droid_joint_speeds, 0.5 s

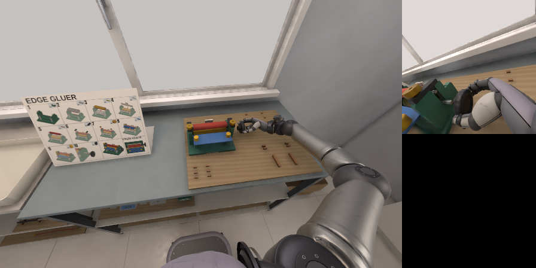R joints 80 69 80 66 -9 -53 -12, 559 -286 846, -5 94 -33, 99 -1 -17, 48, tips 11 9 105, 21 69 105, 5 70 105, -8 36 47. Torso joints 659. Base. Head -8 49. Camera 128 -14 1329, 65 -10 -75, -15 -99 0

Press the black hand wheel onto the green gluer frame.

[-0.10, -0.01, 0.16, 0.09, -0.13, 0.06, 0.08, 0.59, 0.003, 0.000, 0.000, 0.000, 0.000, 0.000, 0.000, 0.000, 0.000, 0.000, 0.000, 0.000, 0.004, 0.000, 0.000, 0.000, 0.00, 0.00]
